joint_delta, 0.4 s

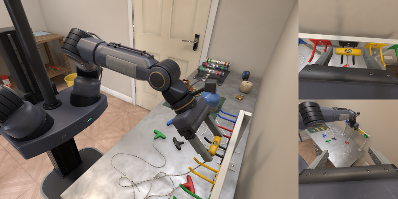R joints -8 -51 -11 114 19 66 107, 245 -246 474, 74 56 -38, 68 -63 38, 110. L joints -46 70 -71 53 45 41 -5, 754 43 259, 71 0 -70, -1 -100 -1, 83. Torso joints 515. Base. Camera 777 -297 601, -46 69 -56, 83 56 2

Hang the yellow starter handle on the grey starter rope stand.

R500500500500500500500500 L456477478554510502481500 B500500500
